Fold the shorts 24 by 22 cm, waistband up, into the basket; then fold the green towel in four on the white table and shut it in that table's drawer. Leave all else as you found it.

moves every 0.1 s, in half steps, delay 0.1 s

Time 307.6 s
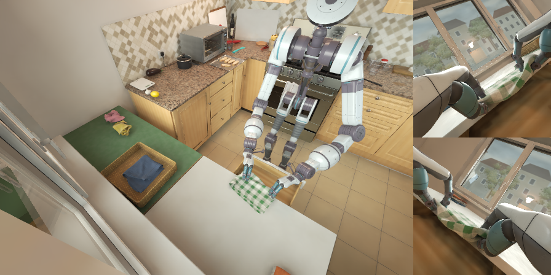C545 R557770422481576438477435427002t523548651i529571654m506569653e605739584 L594772394445576466564565541009t521459654i530429655m506429655e736725479

R498506501 Lt503467488i499520492m500510496
R498506501i500482493
Li500521491
Lt503469487m501510495
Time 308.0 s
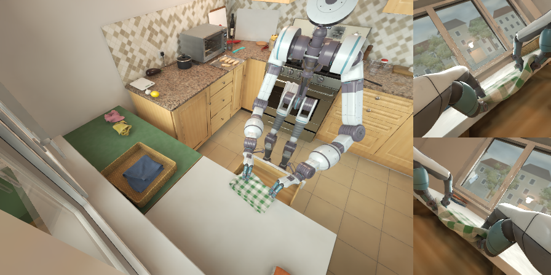C545 R557770422481576438477435427002t522548652i529571654m505569653e605739584 L594772394445576466564565541005t522455654i530430655m505429655e736726480

R498504501 L499500498
R498498501 L499496498
R498496501 L499494498
R500494500 L502492499
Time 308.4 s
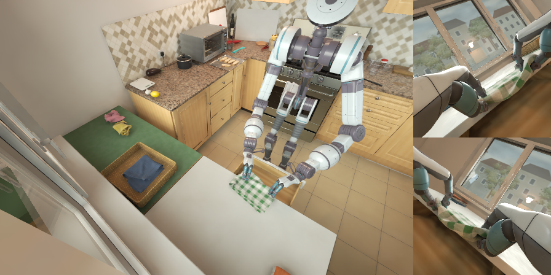C545 R557769422481576438477435427001t522548651i528570654m505569653e605739584 L594772394445576466564564541005t523455654i532431655m506429654e736726480

R501492502t502522491 L503492500
R501492504 L502492503
R502492506 L504492505
R504494505502500499500t501515495i501487496m501495498 L505492506500500497500
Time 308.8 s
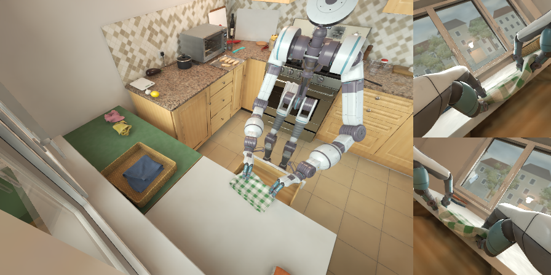C545 R557768423481577439477436427001t522548651i528570654m505568653e605739584 L594770394445576466564564541005t523455654i532431655m506429654e737725480

R506496508504500499500t500509497i501491497m501497499 L508494507502500496500
R509494511t500507498i501492498 L510494510502500496500
R511494514504500499500t500508498 L513494513
R512496516 L515494516500500497500
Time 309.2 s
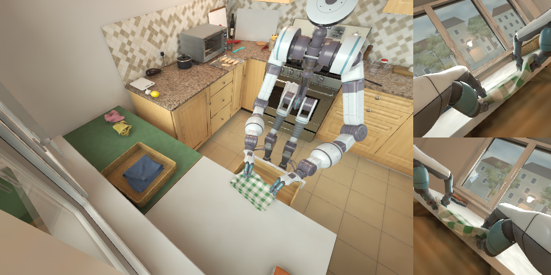C545 R558766425481578440477437425002t523547652i530569654m506569654e606740586 L596768396447578466566562542005t523455654i532431655m506430654e739725480

R514494517503500498500 L518496519502500496500
R513496520t500509497 L519498521
R510496515 L514498515502500499500
R503500508503500500500 L506500508
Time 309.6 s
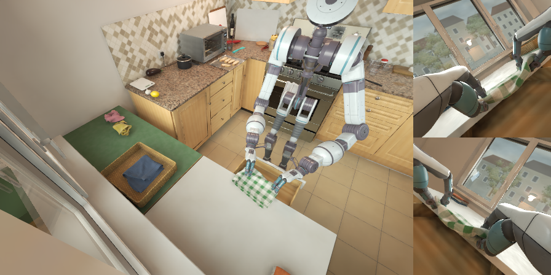C545 R561765429482579442476439424002t523547652i530569654m506569654e609741589 L600767400449579467567561543005t523455654i532431655m506430654e743726483

hold
hold
R500502500
hold
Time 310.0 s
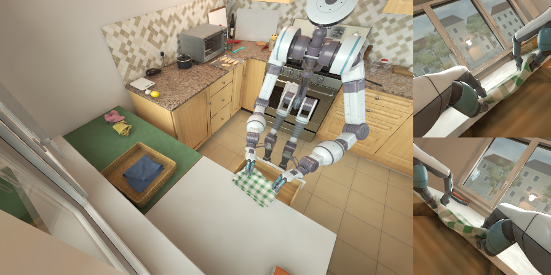C545 R561765429482580443476440424002t523547652i530569654m506569654e609741590 L600767401449580468567561543005t523455654i532431655m506430654e744726483

R502502503502502499500 L504500502500500497500
R509506511506502498500 L510504510504500492500
R514510517510500497500 L515510516507500489500
R515514519515500496500 L518512519509500488500
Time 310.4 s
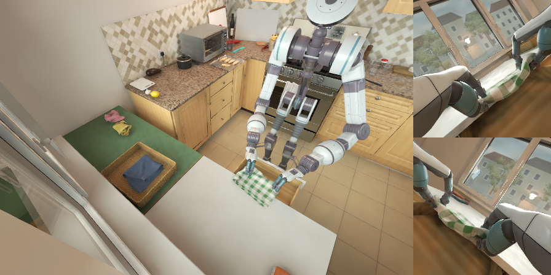C545 R563766430482582445475442422002t523547652i530569654m506569654e611741590 L601768402452582469569557544005t523455654i532431655m506430654e745725483

R515514519515500496500t500512496i499490496m500495498 L516514518507500487500
R514516517513500495500t501515495i499489496m500494498e487500510 L514516517507500487500
R512520516513500495500t501518494i499487495e468496515 L514518517509502488500
R510520515515500496500t501520492i500485494m500493497e463494514 L512520516509502488500
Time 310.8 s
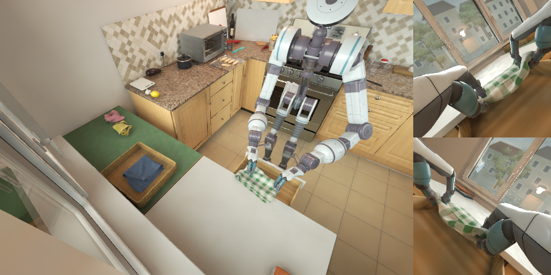C545 R566770435485587454473452417001t523547652i529569654m506568654e612742591 L605771406459588474574548547004t523455654i532431655m506430654e748724482

R512522516515500496500t502523491i500483493m500492496e460492511 L511522514507500487500
R512528516516500495500t502524490i499482493m501491496e457492510 L512528516509500485500
R511528514516500495500m501491496e455490507 L512528516509500485500
R510526513516498495500e452486504 L510526513507500487500
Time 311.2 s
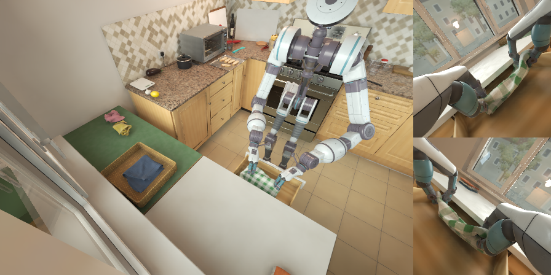C545 R569775438488592464472462412000t523547652i529569654m506568654e604741594 L608777410468592480578538550004t523455654i532431655m506430654e749722480

R508528514515498496500t502525490i500482492e458486505 L508528514507500487500
R508528514512500496500e476492501 L510528513509500488500
R508526514512500496500i501481492m500491496 L509526511507500489500
R509524511512500496500 L510524510505500491500
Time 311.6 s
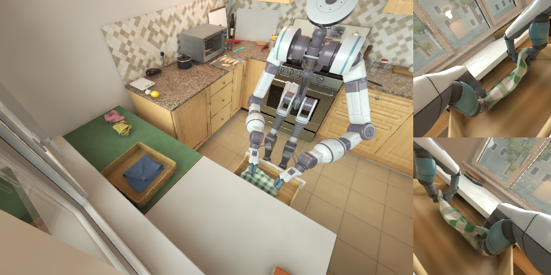C545 R571781441491596473471471409000t522547652i528569654m506568654e597738594 L610783413476596485581529552004t523455654i532431655m506430654e749722479

R507522509512500496500 L510522510505500491500
R509522511512500496500 L507520509507500489500
R509518511510500497500 L506516508505500491500
R509514511509500498500 L507512509504500492500
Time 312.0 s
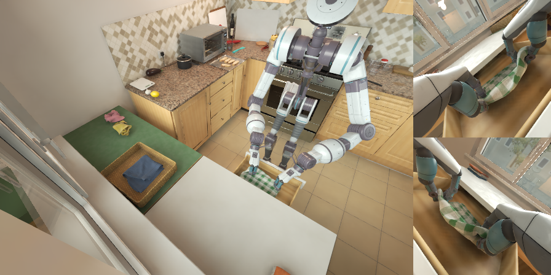C545 R573786444494598481470480407000t523547652i530568654m506568654e596738593 L612787416482598489582521553004t523455654i532431655m506430654e748721478

R507512509506500498500 L509512511504500492500
R507510512506500498500 L509510511502502493500
R507508512507500499500 L509508508503502495500
R507506509507498499500 L509506508503500495500
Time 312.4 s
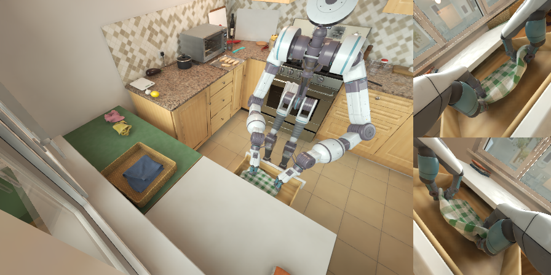C545 R575788446495599485470484406000t523547652i530568654m506567654e597738593 L614790418487599492584516553004t523455654i532431655m506430654e748721477

R506506508506498498500 L508504507503500495500
hold
hold
R498500501
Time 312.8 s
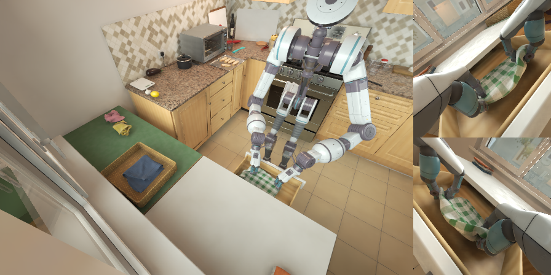C545 R576789447496599488470488405000t523547652i530568654m506567654e596738593 L615791420489599494584512553004t523455654i532431655m506430654e748721477

hold
L502498499t502471489i497517493m501507497
L500496497500500497500t500489495i497502498m500495500
L502494496t499515500i498484500m500482501
L502492496500500497500t499527500i498477500m500478500
L503492498502500496500t499531500i499479500m500481500
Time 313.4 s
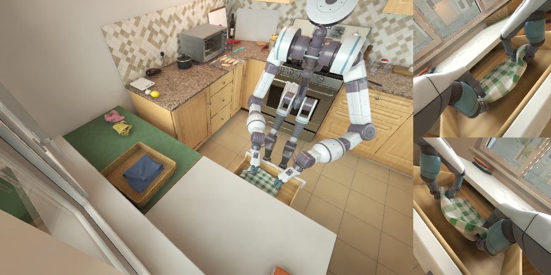C545 R576789447496599488470488405000t523547652i530568654m506567654e596738593 L615790420490599494584511553010t522456653i530426655m506424654e748720476

Rt501521492i499484494m501493496 L499492498t499518499i500483499m500486500
Rt500514495i499489496m501495497 L499494498502500499500t500505499i500492499m500493500
Rt500511497i499491497m500496498 Li500496500
L500498500
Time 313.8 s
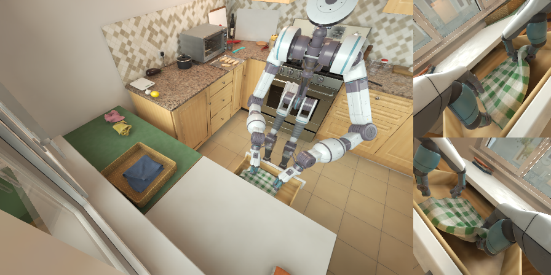C545 R576789448496599488470488405001t523547652i530568655m506567654e596738593 L615788419492600495584509553060t521483653i530403654m506403654e748720475

hold
hold
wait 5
R498498501503500500500t500510497i500493498m501497499
R498496501506500498500t499496500i501506500m500509501
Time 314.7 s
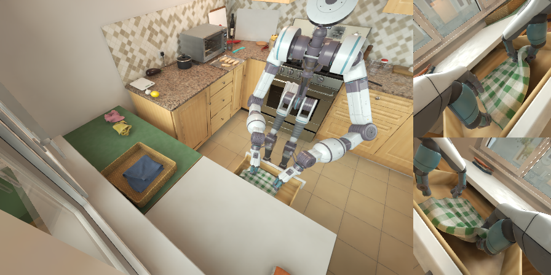C545 R576789448496599488470488405001t523547653i529569655m505568654e596738593 L615788419492600495584509553060t522482653i530402655m506402654e748719475

R498496501508500497500t499477501i501521501m500522501
R498496501508500497500t499470500i500527500m500527500
R498496501509500498500t499473500i500520500m500519499
R498496501507500499500i500515499m500515499
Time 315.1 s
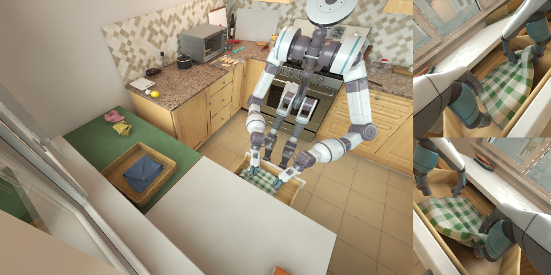C545 R576788448498600494470493405046t522524654i530590655m506591655e595737592 L615788419492600495584509553060t522482653i530402655m506402654e748719475

R500498500504500499500
hold
hold
hold
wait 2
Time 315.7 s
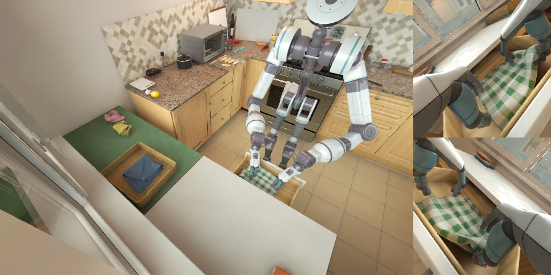C545 R576788448499600497470496405066t521514653i530601655m505601654e594737590 L615788419492600495584509553060t522482653i530402655m506402654e748719475

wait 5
R496504508
R494510515
R492510519
R491508517
R485504517
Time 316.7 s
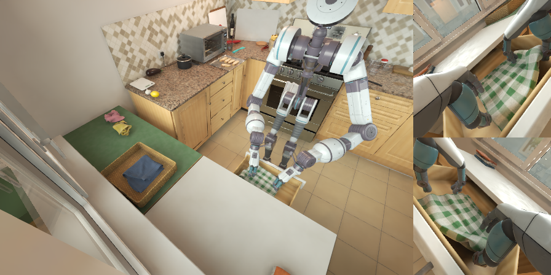C545 R575789451499600497470496405066t521514653i530601655m505601654e594737592 L615788419492600495584509553060t522482653i530402655m506402654e748719475

R482502516
R481500515
R481500515
R480500516
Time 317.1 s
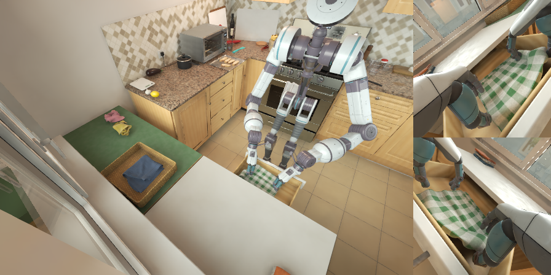C545 R572790454498600497470496405066t521514653i530601655m505601654e592737596 L615788419492600495584509553060t522482653i530402655m506402654e748719475

R477500516
R485500510
hold
hold
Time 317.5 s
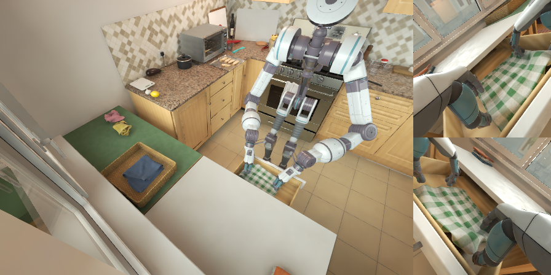C545 R567790457499600497470496405066t521514653i530601655m505601654e589736598 L615788419492600495584509553060t522482653i530402655m506402654e748719475

hold
R500492500 L500492500
R501482502 L500482500
R498472501 L500474497
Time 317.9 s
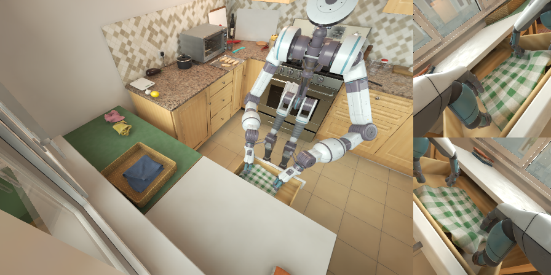C545 R567789457499600497470496405066t521514653i530601655m505601654e589736598 L616788419492600495584509553060t522482653i530402655m506402654e748719475

R497470502 L502472496
R497468502 L501468494
R494464502 L501462494
R489458499502500499500 L503456490500500497500
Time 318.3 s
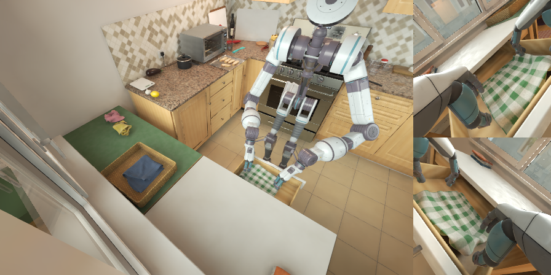C545 R567783458499600496470496405066t521514653i530601655m505601654e588736599 L616782418492600495584509553060t522482653i530402655m506402654e749718473

R485452494 L505452486502500496500
R479448489503500498500 L504446479503500495500
R473446485504500499500 L507442474
R465438481504500499500 L508432468503500498500
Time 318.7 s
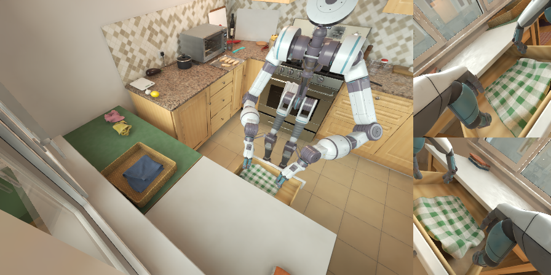C545 R564774457499600497470497405066t521514653i530601655m505601654e584734596 L616773416494600496584507553060t522482653i530402655m506402654e750714469

R466440483 L508432468505500496500
R477458487 L505456481
L502486493
hold
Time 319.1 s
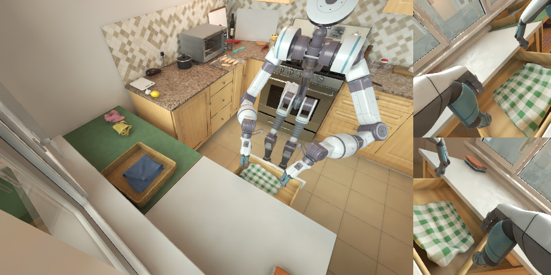C545 R557761453500600499470499405066t521514653i530601655m505601654e578730590 L618759410497600498584504554060t522482653i530402655m506402654e750708463

hold
hold
L500500500
R503504498498496501500t501506500i500496500m500497500 L494502502499506498500t500496500i500504500m500503500
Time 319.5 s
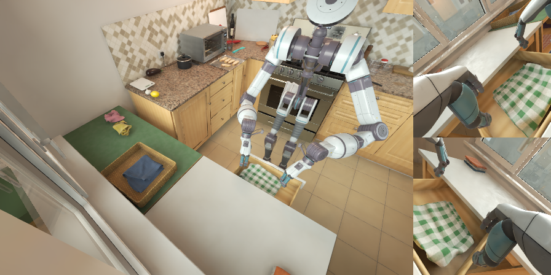C545 R557761453500600499470499405066t521514653i530601655m505601654e578730590 L618759410497600498584504554060t522482653i530402655m506402654e750709463

R511506494497490505500t501510500i500493500m500493500 L485504507499520498500t500494500i500505500m500505500
R514508492496484508500t500512500i500490500m500490500 L477508510500530500500i500505500
R515510490495480507500t500511500i500489500m500489500 L479514512502532499500t500496500i500505500m500505500
R515514490493480508500t500510500i500489500m500489500 L477514510502532499500t500497500i500505500m500504500
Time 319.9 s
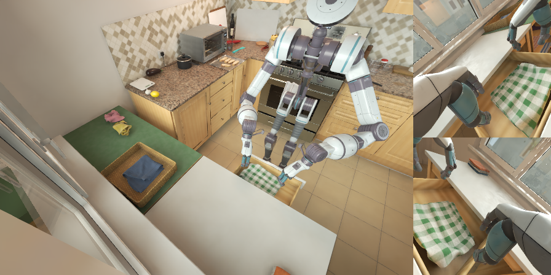C545 R559762452496600497476497403052t522523653i530595655m505595654e578730591 L616760411497600498591503542051t522478653i530406655m506406654e748707460

R513514490493482508500t500509500i500489500m500489500 L477516510500532500500t500497500e480484478
R514516489493482508500t500509500i500489500m500489500 L477516510500532500500t500496500i500503500
R513516487493482508500t500510500i500495500m500490500 L481518508502532499500t500501500i500501500
R511518489493482508500t500503500i500494500m500495500 L481522508502532499500t499500500i500501500
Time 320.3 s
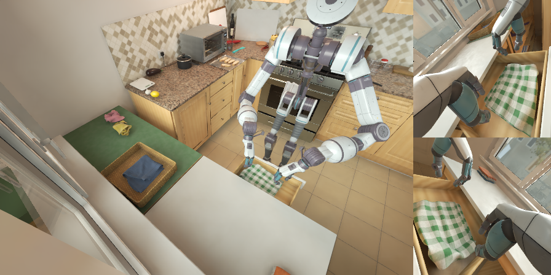C545 R562765450491599492491492401027t521534653i530581655m505581655e576729592 L611763413498600499598502520043t522474653i530411655m506410654e744704455

R510518490493482508500t500503500i500496500m500496500 L479522506500532500500i500499500
R510520490493482508500t500501499i500497499m500499499 L481524508500532500500t500499500
R510520490493480508500t500508498i500495498m500497499 L481524508502532499500
R510522490495480507500t500502500i500499500m500499500 L482526506500530497500
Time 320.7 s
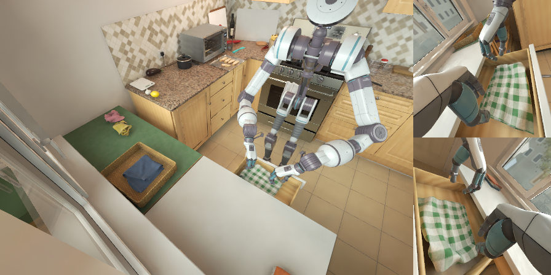C545 R564769447486598486505487401015t522539653i530575655m505575654e574729593 L607768415498600499600502495043t521474653i530411655m506410654e737703453

R507522489495482507500t500502500i500498500 L482524504499530498500
R509524488493482508500t501505498i500496499m500498499 L484528505502532499500
R508524491493482508500t500499500i500501500m501500500 L482526504502532499500
R507526489495482507500m500501500 L484528505500530500500
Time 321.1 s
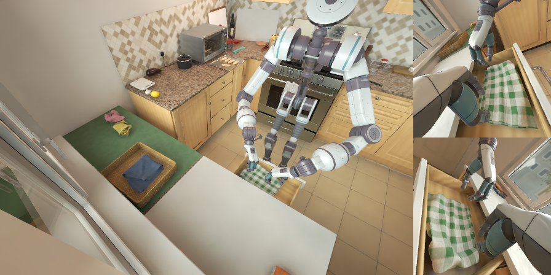C545 R566774444483596480520484403009t522544652i530572654m505574654e571727593 L603773416499600500596501472043t521474653i530411655m506410654e728703451

R506528488495486507500t499496502 L482532504500526500500
R508530484495488507500 L484538502500524500500
R508536484496488508500 L483542501501524502500
R503534485496488508500 L486540498501522502500
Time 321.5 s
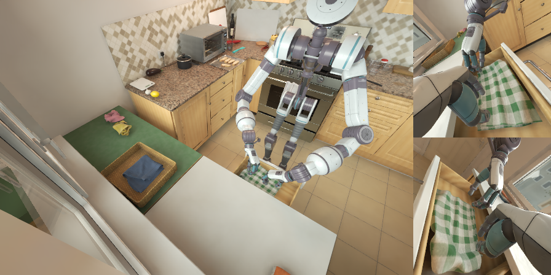C545 R568780442480595475531482407012t521541653i530574654m506575654e570726592 L599781417499600500588501453043t521474653i530411655m506410654e717704452

R501534489496488508500 L489538499501522502500
R499528493497492505500 L493534501500518500500
R502526499 L496528501
R501522502500498500500 L500524500
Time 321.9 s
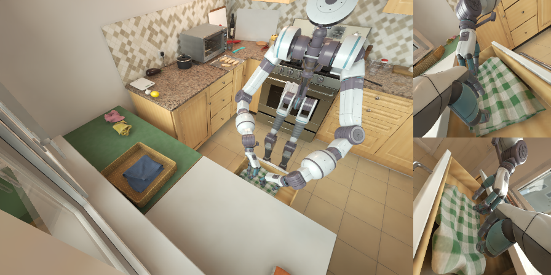C545 R568787439477593471540481410013t521542653i530574654m505575654e569725589 L597789417498600502580503440043t521474653i530411655m506410654e707705453

R501520502 L503522500
R500514500 L500514500
L500508500
R500502500
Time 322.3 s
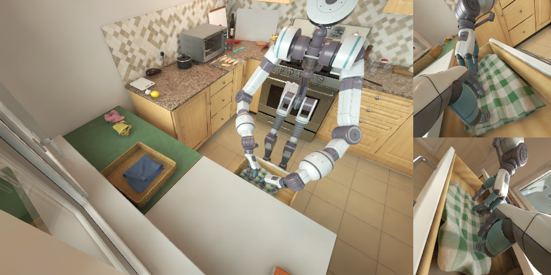C545 R568791439477593470541481410013t521542653i530574654m505575654e569725589 L597793417498600502579503439043t521474653i530411655m506410654e704706454

hold
hold
R500504500 L500502500
R502506499 L500506500
R502508499 L500508500
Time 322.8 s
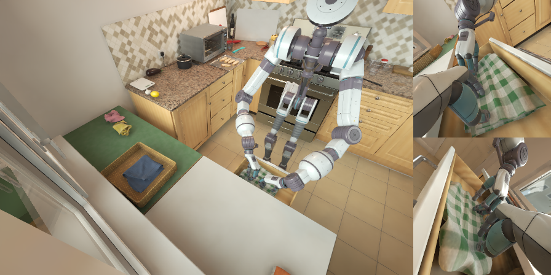C545 R568792439477593470540481410013t521542653i530574654m505575654e569725589 L597794417498600501579502439043t521474653i530411655m506410654e704706454

R502508499 L500506500
R502508499 L499506498
R502510499 L500510500
R502510499
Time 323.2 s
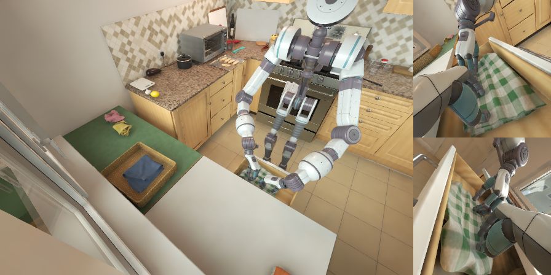C545 R568793438477593470540482410012t520542653i530574654m505575654e570725588 L597795417498600501579502439043t521474653i530411655m506410654e703706455

Rt502500500 Lt500499500
hold
Rt504499500
Lt500499501
Rt505499500 L499506498
R500504497 L499504498
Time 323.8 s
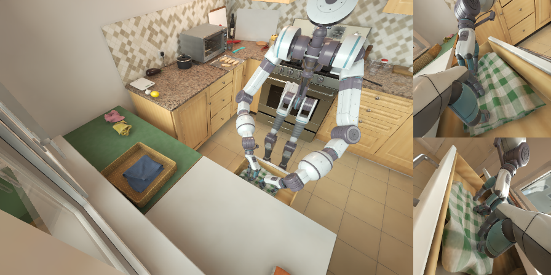C545 R569793439477593471540482410012t519542653i530574654m505575654e570725588 L597795417499600501579501439043t521474653i530411655m506410654e703706455

Rt506499501
R499504496
R499504496 L499504498t500499500
R498506494
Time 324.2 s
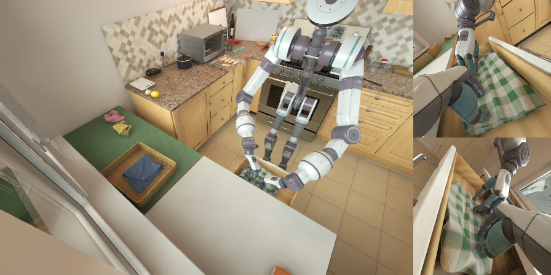C545 R568793438477593471541482410013t521541653i530574654m505575654e570725588 L597795417499600501579501439042t521473654i530411655m506410654e704706454

R497506492t505500501 L498504497
R494506492 L496506495t500500499
R491508489 L495506494
R490508487t502500500 L495504494
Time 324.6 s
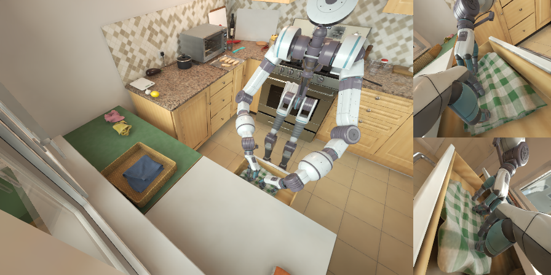C545 R568792437477593471540482410013t524541654i530574654m505575654e569725587 L597795416499600501579502439042t522473653i530411655m506410654e703706454

R490508485t501499500 L495504494
R488510484t500499500 L494504492
R486508483t499498500 L492504493
R485508481 L492504493t498501500
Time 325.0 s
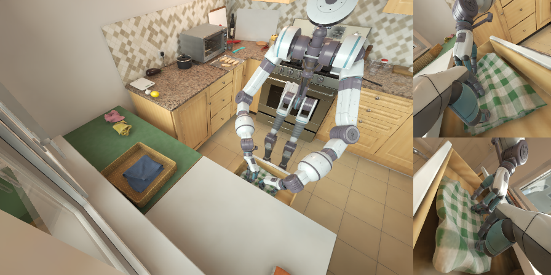C545 R566792434477593471540482410011t524543653i530574654m505575654e569724584 L596795415498600501579502439042t522473653i530411655m506410654e701705454

R484508480t498497500 L493504491
R481508479t498497501 L491504489
R481508479 L491504489t498501501
R480506478 L491504489
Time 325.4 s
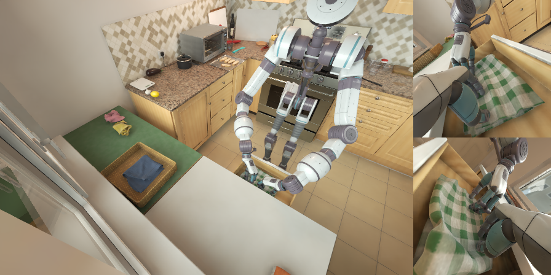C545 R563792430477593471540482410012t522542653i530574654m505575654e568722579 L594795413498600501579502439042t522473653i530411655m506410654e698705454

R484506480t499497501 L493504491
hold
hold
hold
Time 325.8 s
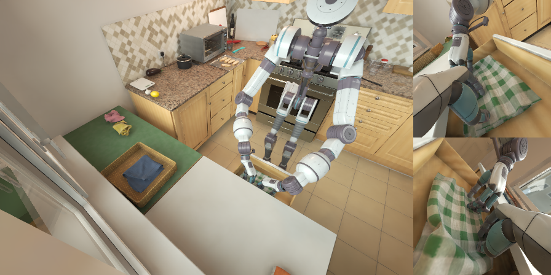C545 R560792427477593471540482410013t521541653i530574654m505575654e567720575 L593795412498600501579502439043t521474654i530411655m506410654e695704454

hold
Rt501498500 L497506500t500496500i500504500m500503500
L496506501t500494500i500505500m500505500
L495506504t500493500i500506500
L495506504t500494499i500506500m500505500
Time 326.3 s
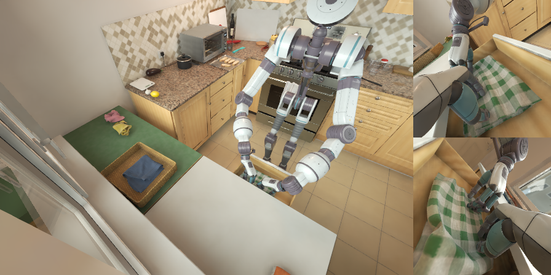C545 R560792427477593471540482410013t521541653i530574654m505575654e567720575 L593795412498600501579502439037t521471654i530415655m506414654e695704454

L495506504t501494499i500506500m500504500
Rt502499501 L495506504t501494500i500506500m500505501
L495504504i500506500m500505500
L494504505t500496500i500506500m500505500
